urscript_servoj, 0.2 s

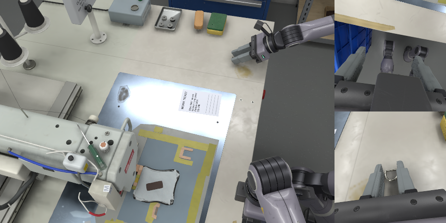R joints 119 86 -125 114 -121 33 37, 521 -408 18, 82 12 -56, 15 -99 0, 27. L joints 126 40 -96 98 120 -104 60, 398 195 173, 0 0 -100, 0 -100 0, 94. Torso joints 163. Camera 479 442 936, 20 -51 -84, -96 -28 -7
servoj([2.0760, 1.5024, -2.1898, 1.9893, -2.1068, 0.5692, 0.6401]) # right
rq_move(182) # right
servoj([2.2034, 0.6977, -1.6674, 1.7062, 2.0991, -1.8092, 1.0499]) # left
rq_move(0) # left
set_torso([0.163])

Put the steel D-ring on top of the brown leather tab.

servoj([2.0750, 1.4995, -2.1898, 1.9891, -2.1161, 0.5743, 0.6496]) # right
rq_move(207) # right
servoj([2.2034, 0.6967, -1.6676, 1.7054, 2.0991, -1.8093, 1.0497]) # left
